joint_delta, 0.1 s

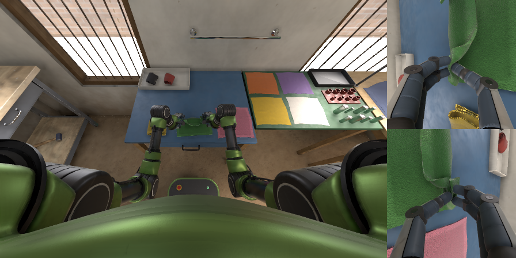R joints -8 3 106 16 -107 -8, 551 -77 833, 59 42 -69, 72 10 68, 0, tips 0 -7 143, 12 11 146, -12 8 145. L joints -8 2 108 16 -107 -6, 541 77 834, 59 -42 -69, -73 8 -68, 0, tips 0 8 143, 12 -10 145, -12 -8 145. Torso joints 589. Base. Head 0 63. Camera 96 0 1575, 45 0 -89, 0 -100 0

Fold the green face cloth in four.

R484480518440518431500t500507497i500492497m500495498 L488484511462516454500t500493497i500507497m500505498 B500500500 E501500
